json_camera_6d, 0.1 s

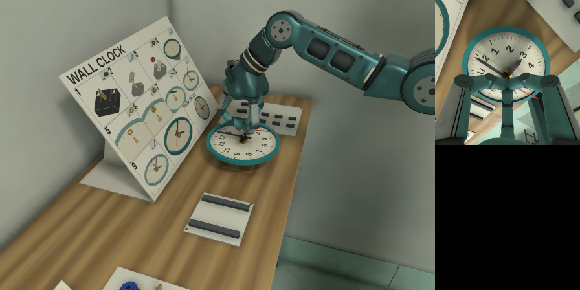R 62 -38 759, 1 81 59, 98 11 -18, 3, tips 0 -9 137, 8 5 137, -10 6 137. Base. Camera 1354, -2 -81 -58
{"arm": {"position": [0.062, -0.038, 0.759], "rotation": [0.209, -0.576, 0.790, 0.978, 0.112, -0.176], "gripper": 0.003, "thumb": [0.000, -0.009, 0.137], "index": [0.008, 0.005, 0.137], "middle": [-0.010, 0.006, 0.137]}, "base": [0.000, 0.000, 0.000]}

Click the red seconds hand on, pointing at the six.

{"arm": {"position": [0.062, -0.030, 0.763], "rotation": [0.227, -0.572, 0.788, 0.974, 0.118, -0.195], "gripper": 0.000, "thumb": [0.000, -0.006, 0.134], "index": [0.001, 0.001, 0.132], "middle": [-0.003, 0.002, 0.132]}, "base": [0.000, 0.000, 0.000]}
